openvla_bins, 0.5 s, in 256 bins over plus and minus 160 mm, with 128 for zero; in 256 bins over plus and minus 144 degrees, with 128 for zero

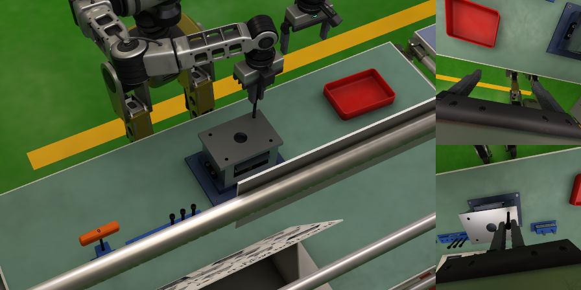R 92 -119 1647, -2 61 79, 84 -42 34, 12. L 224 -269 1766, -2 61 80, -89 36 -29, 110. Base. Camera 2374, 2 -60 -80

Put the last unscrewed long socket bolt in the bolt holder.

97 147 91 127 156 165 0 128 128 128 128 128 128 255 128 128 128
